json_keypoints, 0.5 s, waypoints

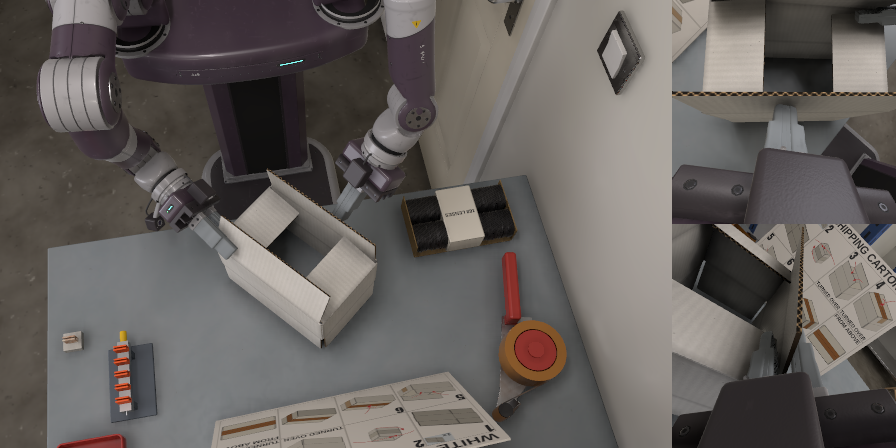R 442 -79 179, 76 59 -26, 57 -43 70, 17. L 427 111 212, 32 -51 -80, -85 -53 0, 0. Base. Camera 895 4 1205, -41 9 -91, 18 98 1
{"right": {"points": [349.9, -149.3, 210.6, 431.2, -70.7, 166.3, 452.2, -86.6, 191.9]}, "left": {"points": [388.6, 172.4, 307.2, 418.3, 105.5, 211.6, 435.3, 116.1, 211.6]}, "base": [0.0, 0.0, 0.000]}

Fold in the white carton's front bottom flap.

{"right": {"points": [346.5, -144.7, 207.9, 430.5, -68.4, 166.5, 445.4, -78.5, 186.8]}, "left": {"points": [342.7, 188.3, 317.0, 372.4, 120.3, 222.2, 389.5, 130.6, 222.3]}, "base": [0.0, 0.1, 0.000]}
